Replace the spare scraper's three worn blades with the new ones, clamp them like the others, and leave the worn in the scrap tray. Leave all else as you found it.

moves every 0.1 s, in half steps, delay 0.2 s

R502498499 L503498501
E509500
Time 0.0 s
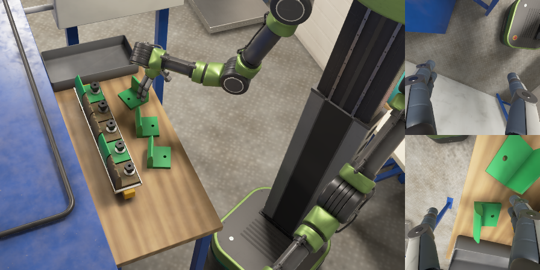C552 R494880591500600500431500428126t500425646i512574647m488574647e565817554 L581880376500600500569500573126t500575645i512426647m488426647e625793422

E531498
E563497
E596495
R504498501 E624493
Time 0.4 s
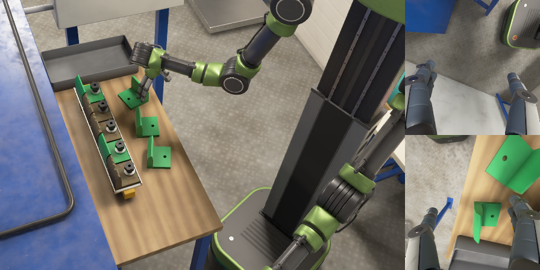C552 R494880591500600500431500428126t500425646i512574647m488574647e565817554 L581880376500600500569500573126t500575645i512426647m488426647e625793422

E641492
E647492
E639493
E619494
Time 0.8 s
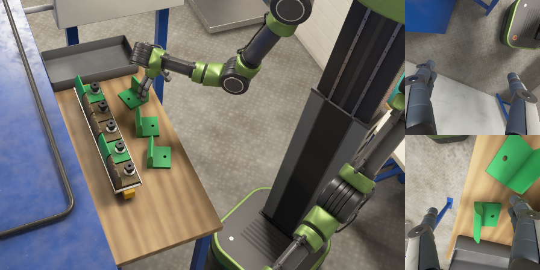C552 R494880591500600500431500428126t500425646i512574647m488574647e565817554 L581880376500600500569500573126t500575645i512426647m488426647e625793422

E588495
E552497
hold
hold
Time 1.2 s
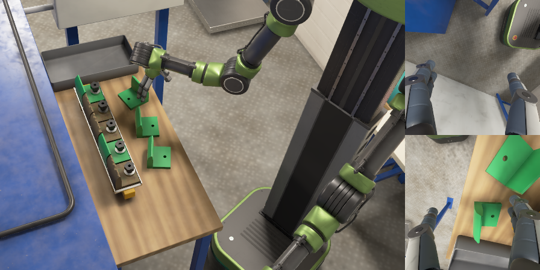C552 R494880591500600500431500428126t500425646i512574647m488574647e565817554 L581880376500600500569500573126t500575645i512426647m488426647e625793422

hold
hold
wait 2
R504478496499496501500t500505500i500495500m500495500 L493498504498506504500t500495500i500505500m500505500
R507460490496490501500t500512500i500488500m500488500 L483498508498516507500t500488500i500512500m500512500
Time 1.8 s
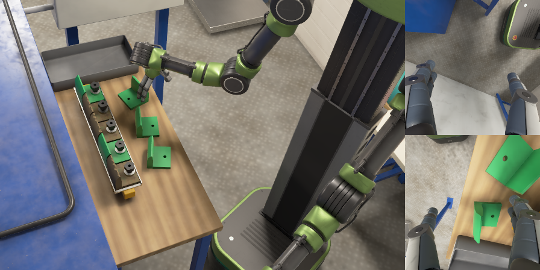C552 R494880591500600500431500428126t500425646i512574647m488574647e565817554 L581880376500600500569500573126t500575645i512426647m488426647e625793422

R513448479493478501500t500511500i500489500m500489500 L467498515497526511500t500488500i500512500m500512500
R519448468490466501500t500511499i500490499m500490499 L456496520497536514500t500489500i500511500m500511500
R521456461487458501500t500511499i500490499m500490499 L448496527497542517500t500489500i500511500m500511500
R521466455486456502500t500511500i500489500m500489500 L445494530497544517500t500489500i500511500m500511500
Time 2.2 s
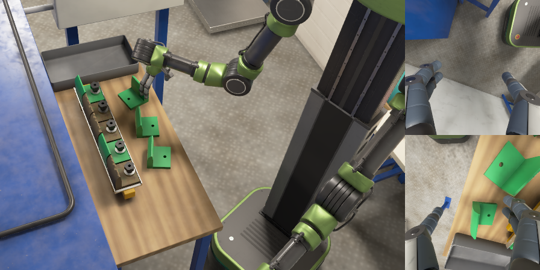C552 R495874589500600497437498423108t500437646i512562647m488562647e567817554 L577880378496600499575504566108t500563646i512438647m488438647e625794424

R518474455486454502500t500512500i500488500m500488500 L445494533497544517500t500489500i500511500m500511500
R517480454489454503500t500512500i500487500m500487500 L447492534497546517500t500489500i500511500m500511500
R517484454489454503500t500512500i500488500m500488500 L448490535495546515500t500489500i500511500m500511500
R515486452489454503500t500512500i500488500m500488500 L450490537495546515500t500489500i500511500m500511500
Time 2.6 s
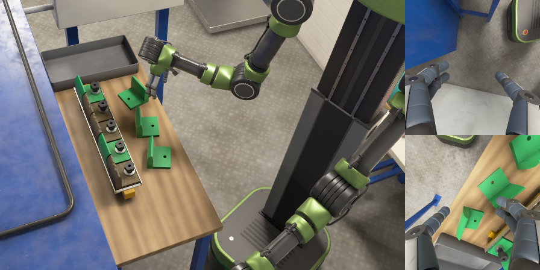C552 R498869582500599490458491410080t500451646i512548647m488548647e574819551 L568879383487599500588512545081t500550646i512451647m488451647e623795428

R515488452490454501500t500502500i500498500m500498500 L452490540497546514500t500489500i500512500m500512500
R513490452490452501500t500510498i500492499m500492499 L455490540495548513500t500499500i500501500m500501500
R511492451491452503500t500505500i500495500m500495500 L456488541497548511500t500492498i500506499m500506499
R510492449491452503500 L459488544495548510500t500496500i500504500m500504500
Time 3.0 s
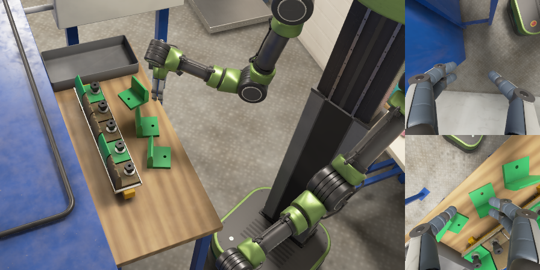C552 R501867574503599484484485402059t500461645i512538647m488538647e580820549 L559878389478598502596521520055t500537646i512465647m488465647e622798433

R508492448494454503500t500507499i500494499m500494499 L462488544497548508500t500495500i500505500m500505500
R508494448494454503500t500501500i500499500m500499500 L465486544497548508500t500493499i500506499m500506499
R506494448494454503500t500499500 L466486546496548507500t500484495i500513497m500513497
R504496446494452503500t500497501 L468486547496548507500t500501500i500501500m500501500
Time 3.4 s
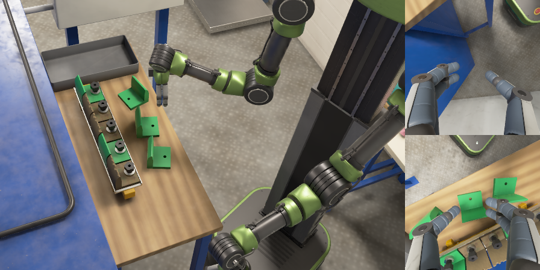C552 R502865565506598482511481402044t500470645i512531646m488531646e584820547 L551876396474596507596526492046t500532645i512469647m488469647e621799438

R503494445496452504500 L470486547494548506500t500506502i500497501m500497501
R503496445496452504500 L473486547494548506500
R501496443497452506500 L476484547494548506500
R499496443497454506500 L477484549494548503500
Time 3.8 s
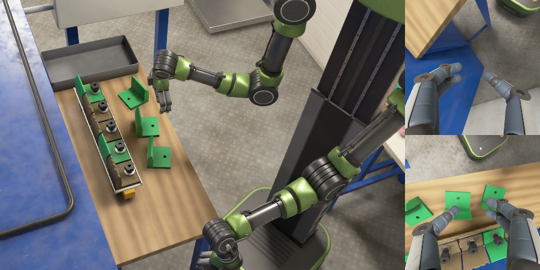C552 R502865556510598481537479410047t500467645i512532646m488532646e588821547 L546874404474596512589529465040t500529645i512472646m488472646e620801443

R499498443498454504500 L480484546494548503500i500499500m500499500
R497498442498454504500 L480484546493546501500
R496498440500452506500 L483484546493546501500
R495496439501452507500 L485484548492548500500
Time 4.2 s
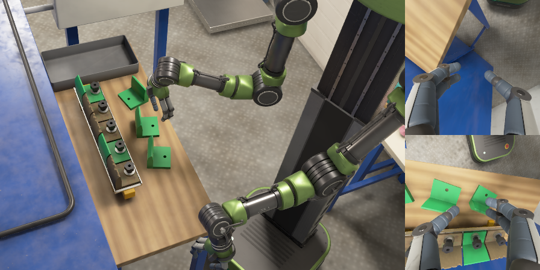C552 R502865547513598483561479423047t500467646i512532646m488532646e590821547 L541871412476596515576529441043t500531646i512471646m488471646e620803448

R492496439501452507500 L489484546492548500500
R492496439501454507500 L490484545490548498500
R490498437501454510500 L492482544490548498500
R489498436501454510500 L493480542489548497500
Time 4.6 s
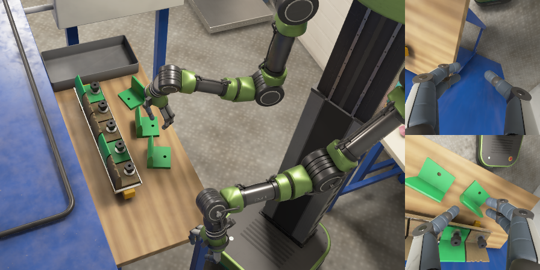C552 R500865537513598488580482443047t500467646i512532646m488532646e591821547 L539869419480597517557525422044t500531646i512470646m488470646e621804452

R488498435503454511500 L493480542489546497500
R486498433503454511500 L496480540487546495500
R485498432503454511500 L496480540487546495500
R483498433504454513500 L498478538487546495500
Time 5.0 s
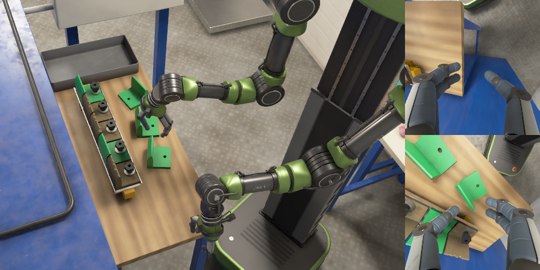C552 R498864526511599493593488466047t500467646i512532646m488532646e591821547 L537866426487598515534519408044t500531646i512470646m488470646e622806457

R483498433504454513500 L499478537486546494500
R482498434504456513500 L499478537486546494500
R485496443504462513500 L500478535485544493500
R487498454504472510500 L501476533485542493500
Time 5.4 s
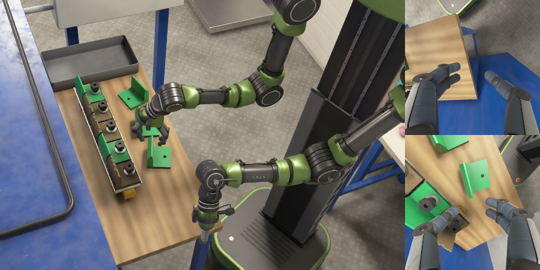C552 R494865515505600498599495492047t500467646i512532646m488532646e589821546 L536863433493599510508511401044t500531646i512470646m488470646e624807461

R494498473501482507500 L501478527486536494500
R499498487500492503500 L504482521487528495500
R502498496 L504488513492518497500
hold
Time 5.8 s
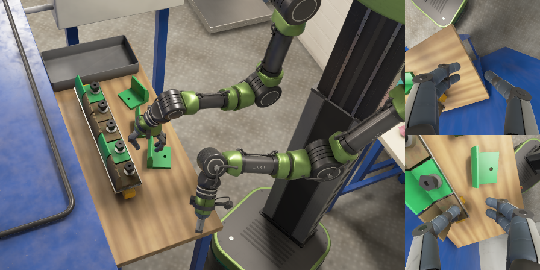C552 R492865508500600500600500507047t500467646i512532646m488532646e587821545 L536859438499600502486502401044t500531646i512470646m488470646e625808464

hold
hold
hold
hold
hold
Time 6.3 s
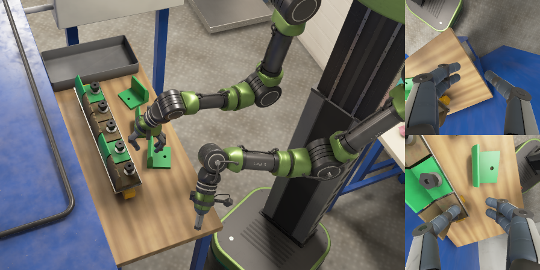C552 R492865508500600500600500508047t500467646i512532646m488532646e587821545 L536858439500600500480500402044t500531646i512470646m488470646e626809466

R506496503 L506498500
hold
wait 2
L503498500
hold
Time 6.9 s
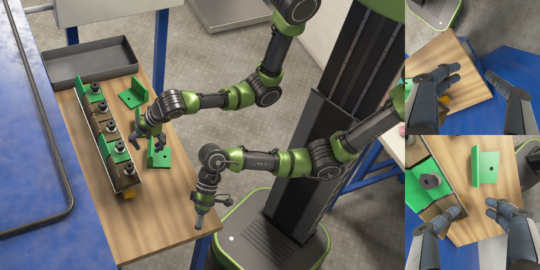C552 R492864508500600500600500508047t500467646i512532646m488532646e588821545 L537858439500600500480500402044t500531646i512470646m488470646e626809466

hold
B502498496
B506490484
B513480467
B518470451
B523462440
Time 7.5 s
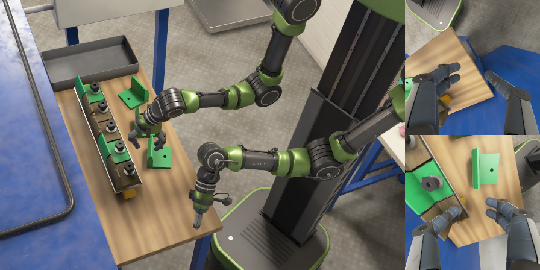C552 R491864511500600500600500506047t500467646i512532646m488532646e586821546 L534858441500600500478500402044t500531646i512470646m488470646e623809466

B525457433
B525457432
B523461436
B520467445
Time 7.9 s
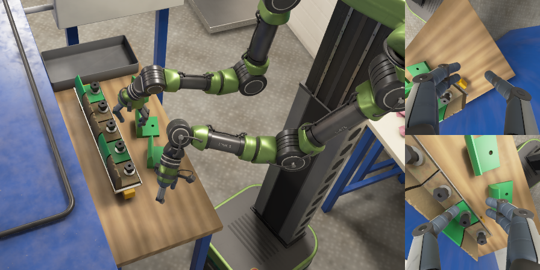C552 R473864541500600500599500489047t500467646i512532646m488532646e574821560 L504858464500600500462500407044t500531646i512470646m488470646e597809475

B515475458
B509485475
hold
L505498494502500501500
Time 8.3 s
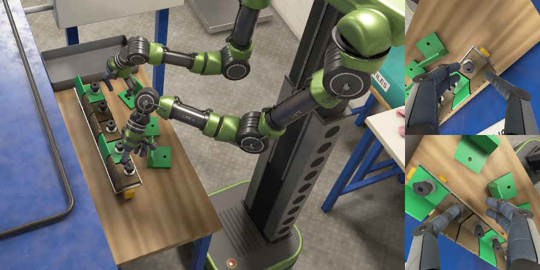C552 R462865574500600499596499473047t500467646i512532646m488532646e565821575 L480858493500600499448500415044t500531646i512470646m488470646e574809487

hold
hold
hold
hold
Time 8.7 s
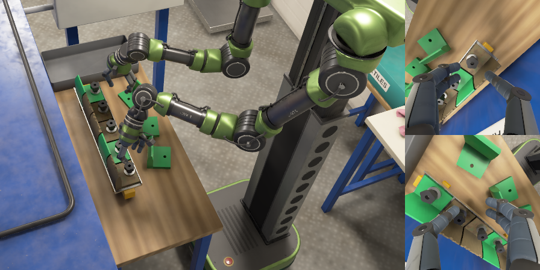C552 R462864576500600500596500472047t500467646i512532646m488532646e564821577 L479858495500600500446500416044t500531646i512470646m488470646e572809489

hold
hold
hold
hold
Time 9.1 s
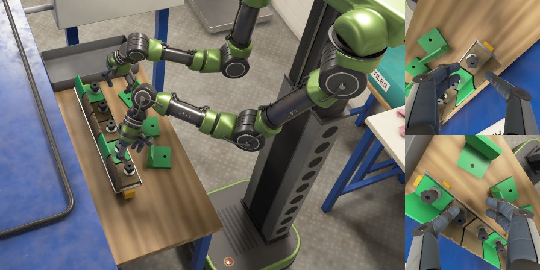C552 R461865576500600500596500472047t500467646i512532646m488532646e564821577 L478858496500600500446500416044t500531646i512470646m488470646e572809489

hold
hold
hold
L501510503
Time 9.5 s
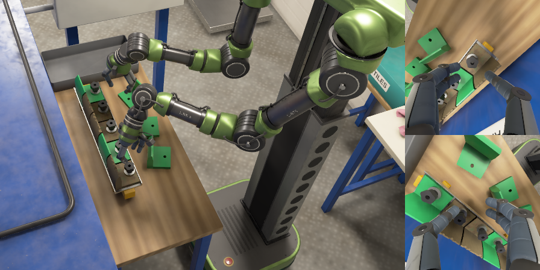C552 R462864576500600500596500472047t500467646i512532646m488532646e564821577 L479858495500600500446500416044t500531646i512470646m488470646e572809489

L501520507
L502530510
L501530512
L503522508
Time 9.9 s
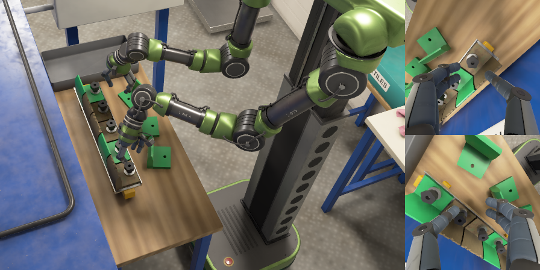C552 R461864576500600500596500472047t500467646i512532646m488532646e564821577 L478860496500600500446500416044t500531646i512470646m488470646e571809489

hold
hold
L503500499
hold
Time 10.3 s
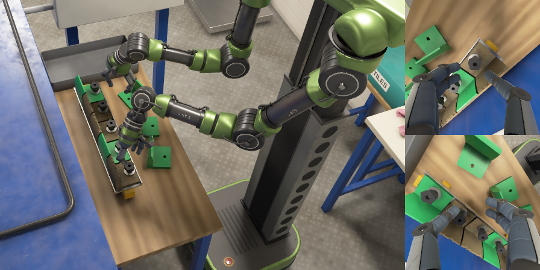C552 R462864576500600500596500472047t500467646i512532646m488532646e564821577 L478864497500600500446500416044t500531646i512470646m488470646e571809490

hold
L500512496500502500500
L497526492500504500500
L498548490500506500500
L499560493
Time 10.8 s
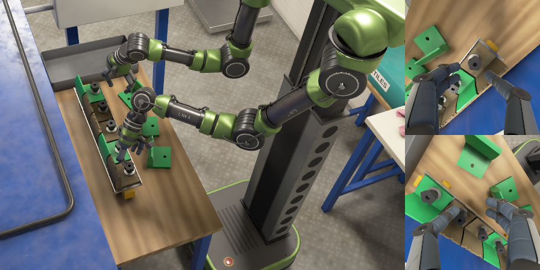C552 R462864576500600500596500472047t500467646i512532646m488532646e564821577 L478865497500600500446500416044t500531646i512470646m488470646e571809490

L501560494
L502548496
L504528497
hold
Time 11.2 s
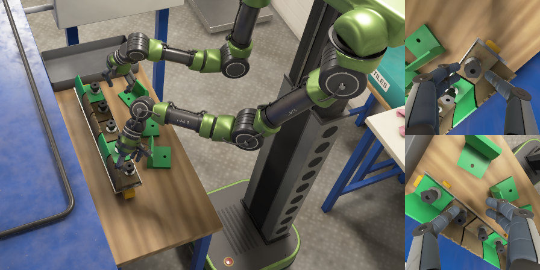C552 R462864576500600500596500472047t500467646i512532646m488532646e564821577 L477874496500600500444500417044t500531646i512470646m488470646e570808489

hold
hold
hold
hold
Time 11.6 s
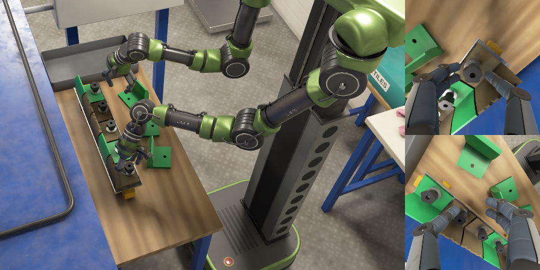C552 R462864576500600500596500472047t500467646i512532646m488532646e564821577 L477877496500600500444500417044t500531646i512470646m488470646e570808489

Lt500494500i500505500m500505500
hold
Lt500494500i500505500m500505500
Lt500494500i500505500m500505500
Lt500499500i500505500m500505500
Li500505500m500505500
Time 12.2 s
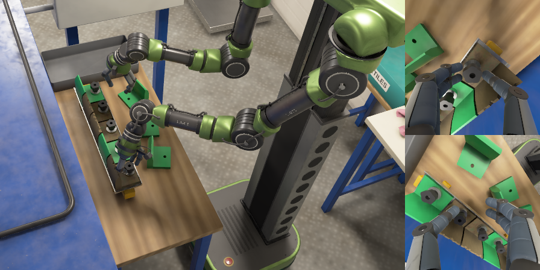C552 R462864576500600500596500472047t500467646i512532646m488532646e564821577 L477877496500600500444500417034t500526646i512475646m488475646e570808489

Li500501500m500499500
Lt500488496i500505498m500506498
Lt500479492i500512496m500512496
Lt500473488i500517493m500518493
L502498501500484500500i500517494
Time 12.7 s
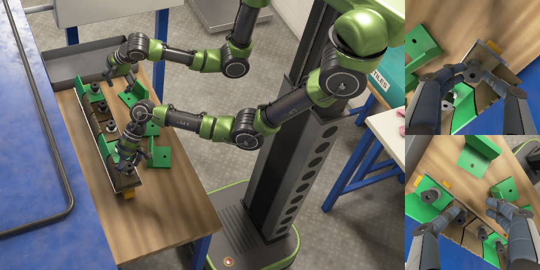C552 R462864576500600500596500472047t500467646i512532646m488532646e564821577 L477877496500600500444500417028t500524645i512479646m488478646e570808489

L502498501500452500500t500476490m500518494
L502496501500420500500
L502496501500402500500
L502496501499396502500
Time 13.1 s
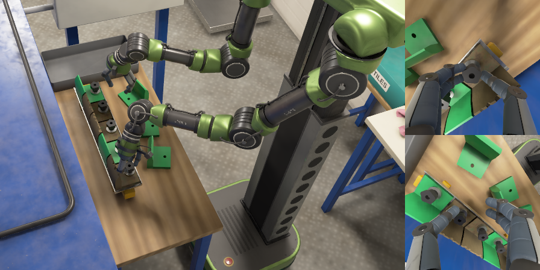C552 R462864576500600500596500472047t500467646i512532646m488532646e564821577 L477877496500600500456500410026t500522644i512479646m488479646e568807490

L502496501497394501500
L502496501497412501500
L502496501498442499500
hold
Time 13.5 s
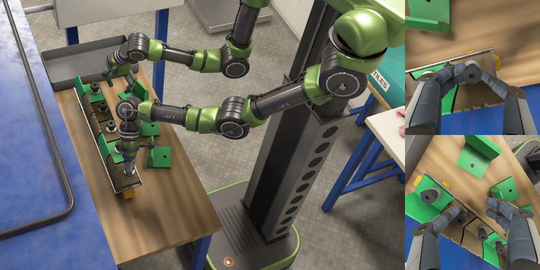C552 R462864576500600500596500472047t500467646i512532646m488532646e564821577 L477877496500600500513500401026t500522644i512480646m488479646e558799492

hold
hold
hold
Lt500482494i500513496m500514496
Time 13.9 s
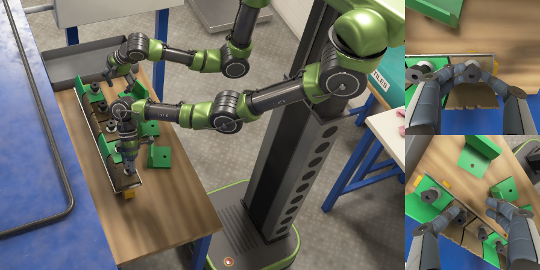C552 R462864576500600500596500472047t500467646i512532646m488532646e564821577 L477877496500600500530500405026t500522644i512480646m488479646e552794493

L501496503t500494498i500505499m500505499
L500496504t500501500i500499500m500499500
L500496504500506500500t500502500i500498500m500498500
L500496504502540501500t500502500i500496500m500496500
L501496503502580501500t500502499i500495500m500495500
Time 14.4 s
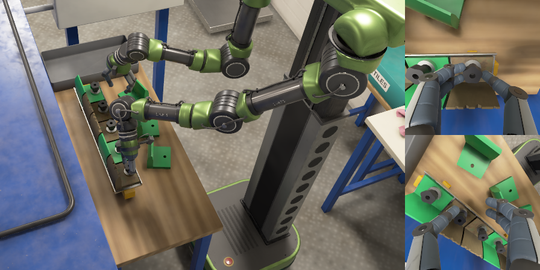C552 R462864576500600500596500472047t500467646i512532646m488532646e564821577 L477877496501600500530500405029t500525645i512479646m488478646e552794493

L502498501502612501500t500511499i500487500m500488500
L504498500499618502500t500514500i500487501m500487501
L509500504497586501500t500511500i500490500m500490500
L513502511499548502500t500504501
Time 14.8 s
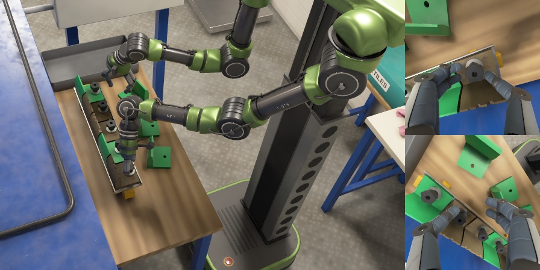C552 R462864576500600500596500472047t500467646i512532646m488532646e564821577 L477877497501600501487501401046t500533645i512470646m488470646e559800492

L514502518t500499501i500497500
L517504519m500499500
L532502516t500499500
L549500513
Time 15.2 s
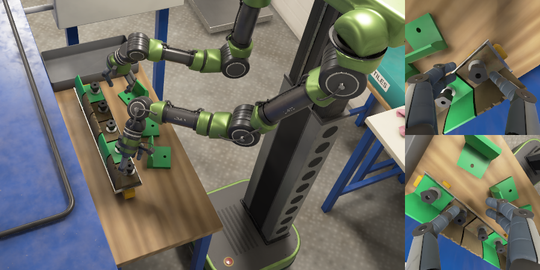C552 R462864576500600500596500472047t500467646i512532646m488532646e564821577 L478877499500600500458500409060t500540646i512463646m488463646e567806491

L557500525
L547500545t500494499
L518500560t500491499
L488498563500500500500t500489500
